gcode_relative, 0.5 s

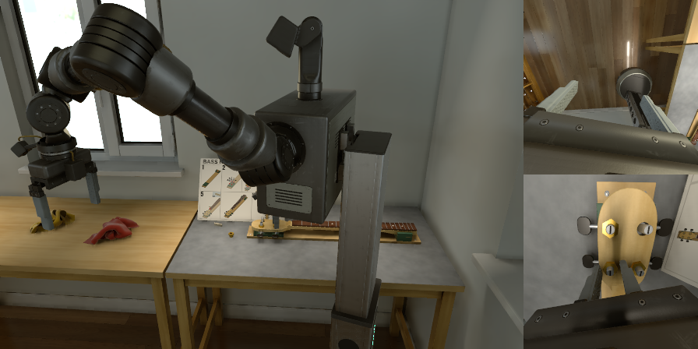R 299 -385 866, 0 0 -100, 51 -86 0, 32. L 418 476 1332, 0 0 -100, 0 -100 0, 110. Base. Camera -228 969 1692, 37 -85 -38, -92 -39 -2

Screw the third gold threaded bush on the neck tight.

T1 G91 G1 X-0.1 Y0.1 Z0.3 A-0.1 B0.0 C56.7 S32.0
